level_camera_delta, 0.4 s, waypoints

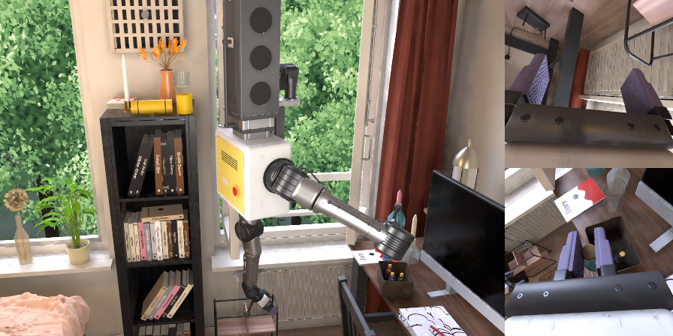R 582 909 1759, 27 50 82, 95 0 -32, 17. L 74 1406 1929, 48 83 28, -56 4 83, 94. Base. Camera 1973, 0 33 94, 100 0 0

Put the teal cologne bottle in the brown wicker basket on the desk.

R578535551501500500483 L500500500
